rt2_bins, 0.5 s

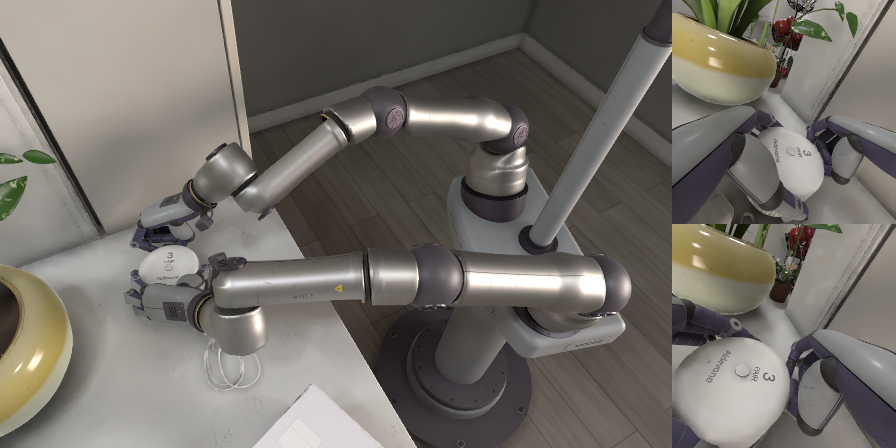R 788 -27 21, 18 22 -96, 94 -33 10, 0, tips 12 48 110, 24 58 112, 6 34 88, -11 28 76. L 768 33 47, 2 -82 -57, -100 -3 1, 102, tips 13 7 136, 28 -114 136, 6 -111 138, -17 -109 134. Camera 600 576 852, -15 -59 -79, -98 20 3

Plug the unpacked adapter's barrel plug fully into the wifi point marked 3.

0 127 118 129 128 128 128 255 128 128 128 128 128 128 128 127 123 128 128 125 128 136 128 128 128 128 44 128 128 128 128 128 128 128 128 128 128 128 128
